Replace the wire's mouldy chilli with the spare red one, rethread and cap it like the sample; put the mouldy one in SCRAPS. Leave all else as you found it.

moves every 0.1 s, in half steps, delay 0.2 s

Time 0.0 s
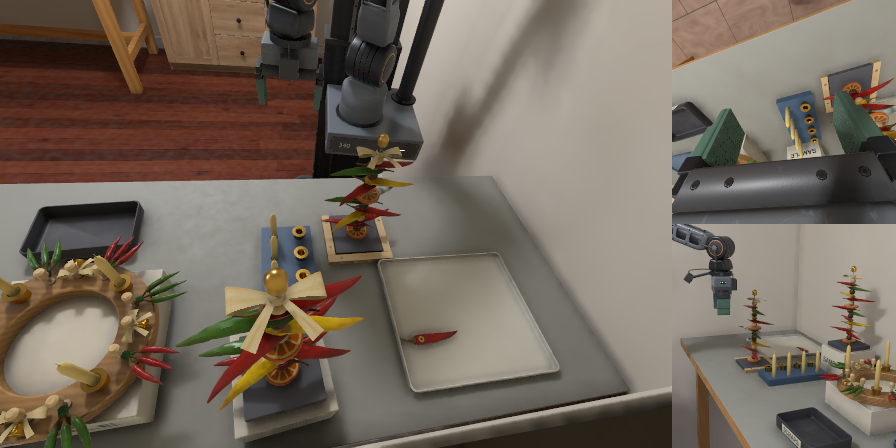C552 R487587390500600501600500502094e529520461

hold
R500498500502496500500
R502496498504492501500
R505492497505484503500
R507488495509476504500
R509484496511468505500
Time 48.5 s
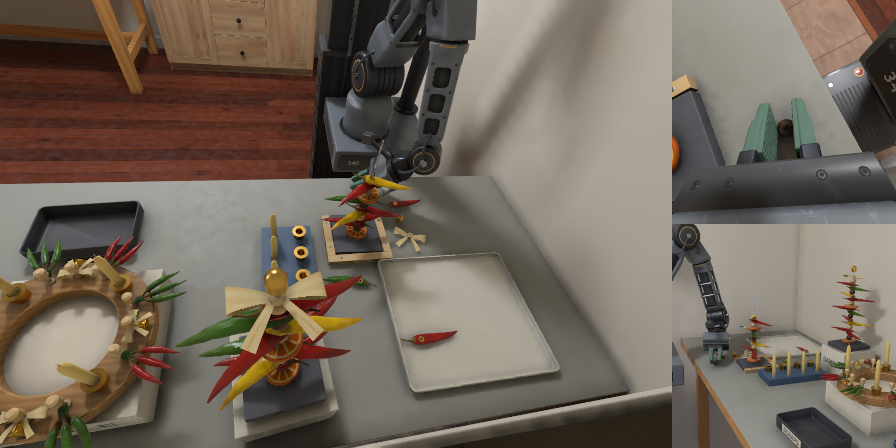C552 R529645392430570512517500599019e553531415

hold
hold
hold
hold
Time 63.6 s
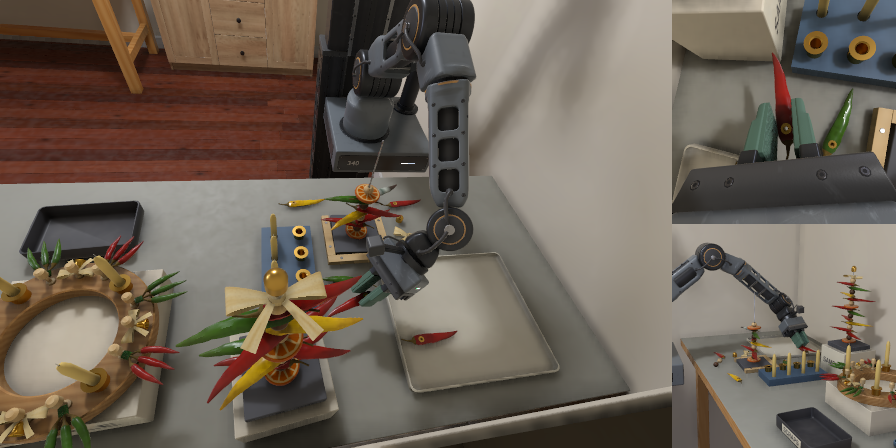C552 R526636307437571468455500589018e548552390

R500526500500500500514
hold
hold
R500500500
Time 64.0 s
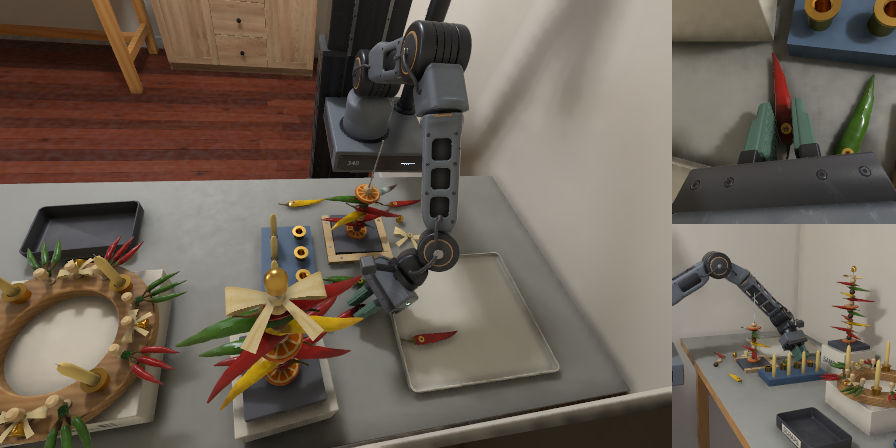C552 R526645307437571468455500589018e548556388

hold
hold
hold
hold
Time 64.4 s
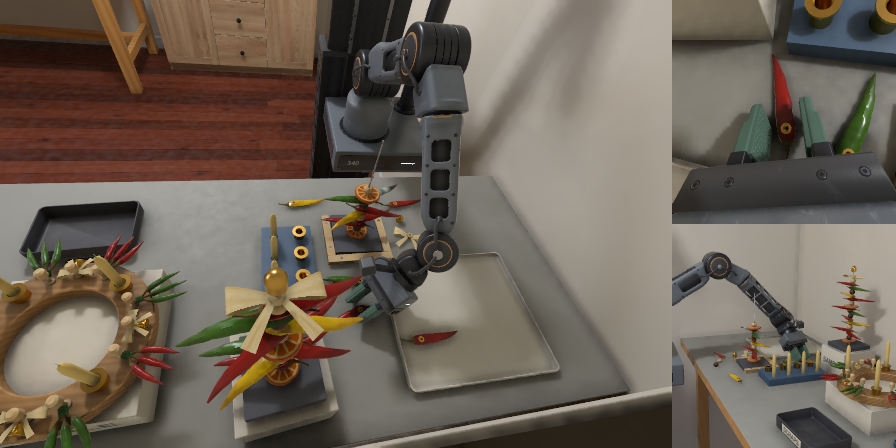C552 R526645307437571468455500589032e548556388

R500484502500502500500
R500462502
R500432500500502500500
R500410500500502500500
R500396502500504500500
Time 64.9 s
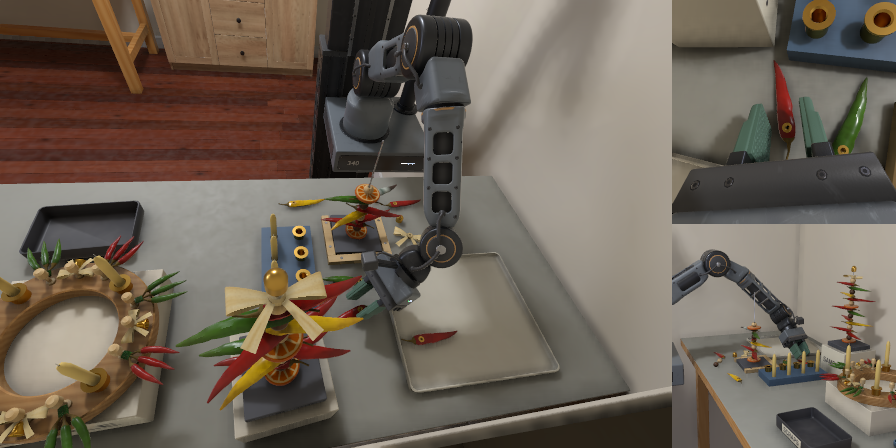C552 R526638307436571469456500590032e548552390

R499392504500504500500
R500392508500504500500
R499392514500504500500
R499394524500506500500
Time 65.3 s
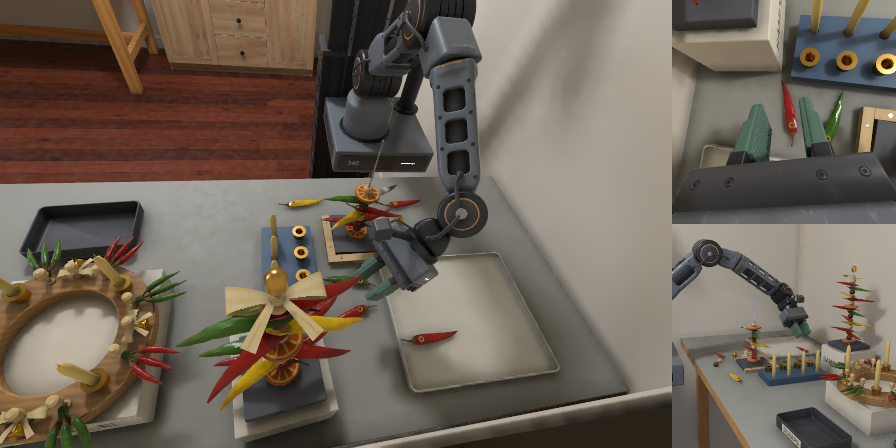C552 R526615308436571470458500591032e547542398

R499396534500506500500
R500402547500504500500
R500408557500504500500
R499418569500506500500
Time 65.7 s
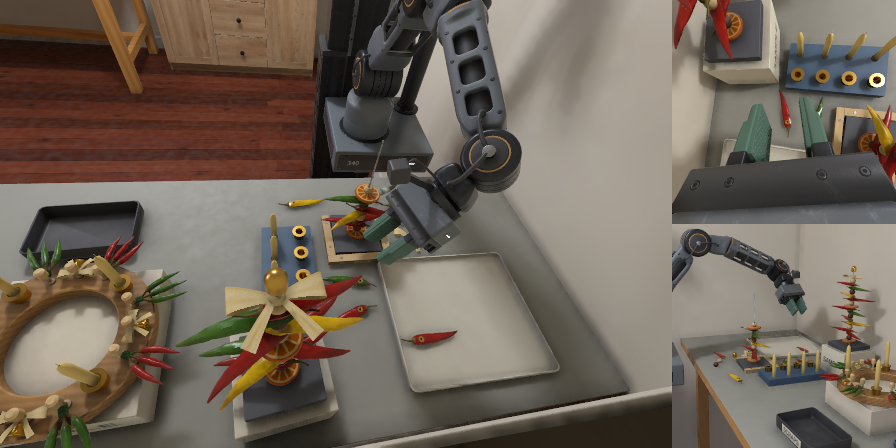C552 R526593315435571472461500592032e546533409

R499430580500506500500
R498442592502506500500
R497454598502506500500
R498466600500506500500
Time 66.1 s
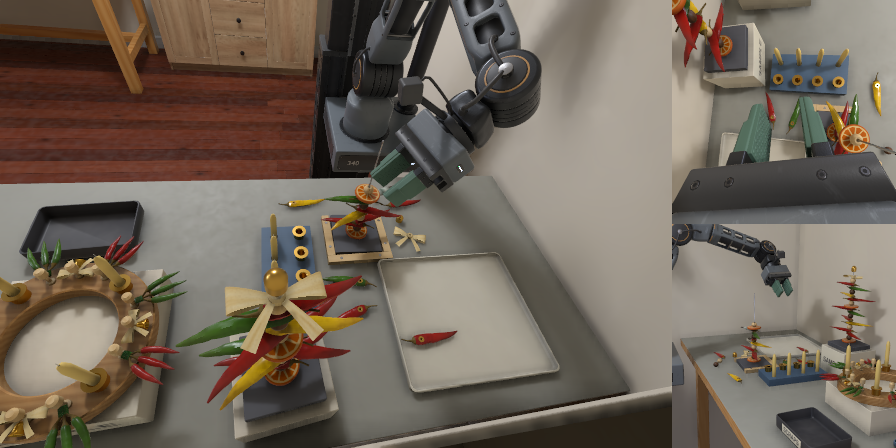C552 R526577332434571475465500594032e544524426

R499476596
R498488575502504500500
R497496549
R499500522
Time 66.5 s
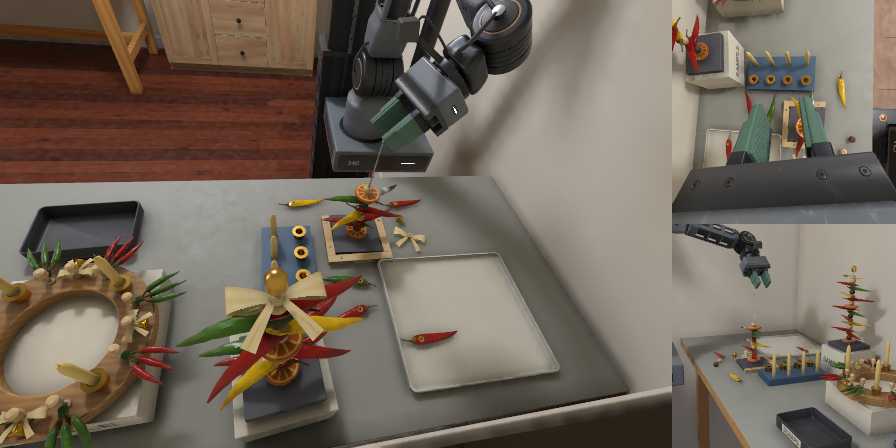C552 R525571352433571477467501595032e541520444

R500500508
hold
hold
hold
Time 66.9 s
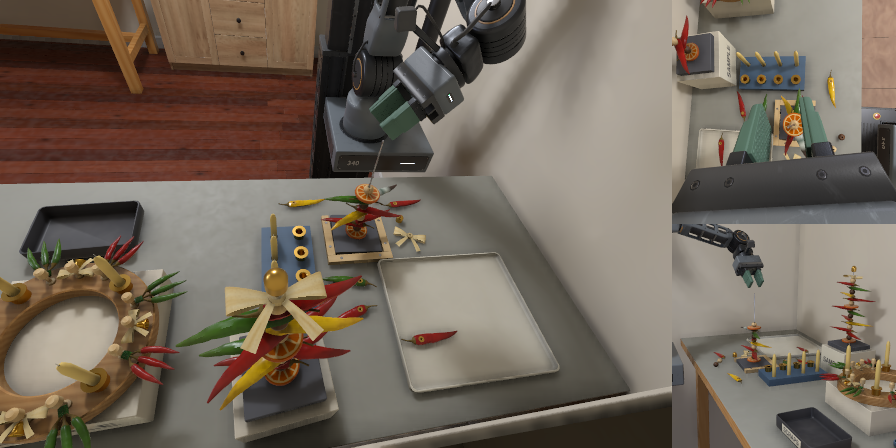C552 R525571354433571477468500595032e540519447

R500512500
R500530500
R500554500
R500576498
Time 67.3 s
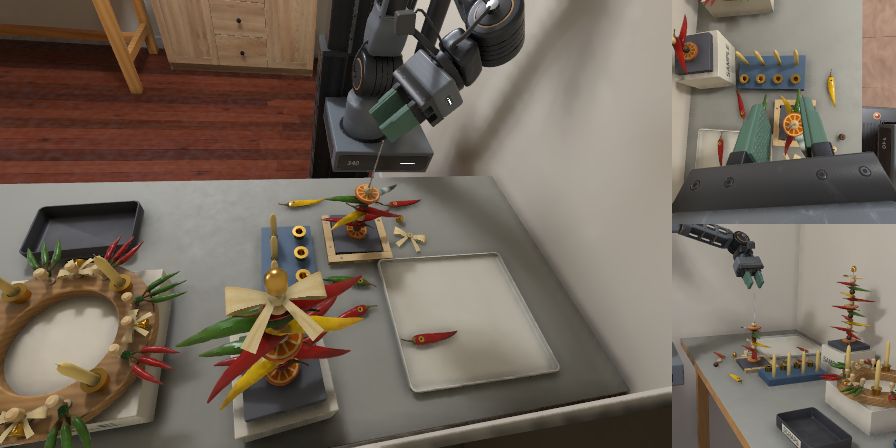C552 R525574355433571478468500595032e541520446

R498590498
R500596500
R500594500
R500586500
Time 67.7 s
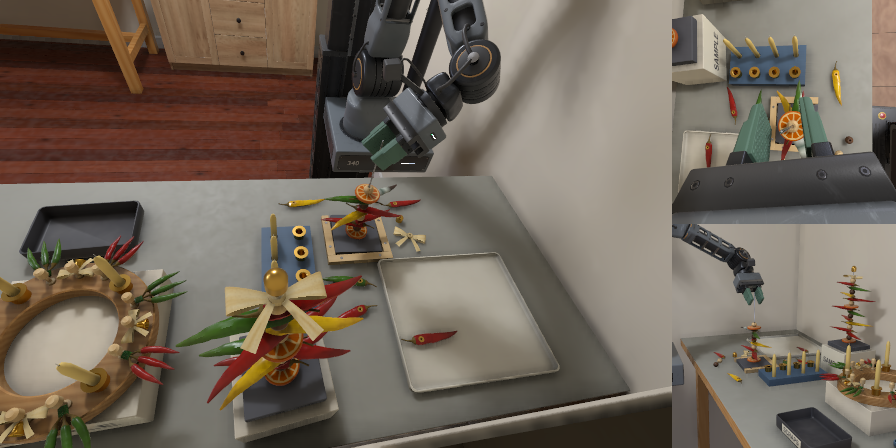C552 R525592354433571478468500595032e542520440

R500564500
R500540500
R500518500
hold
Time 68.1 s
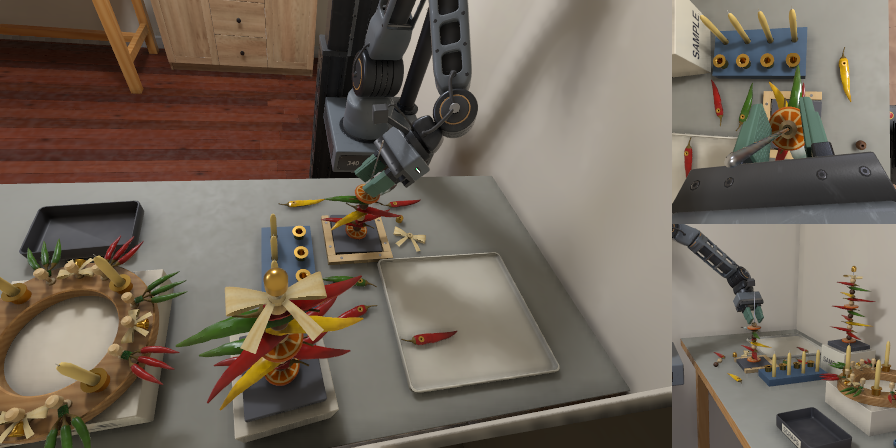C552 R525606354433571478468500595032e544522433

hold
R500498500500500500483
hold
hold
hold
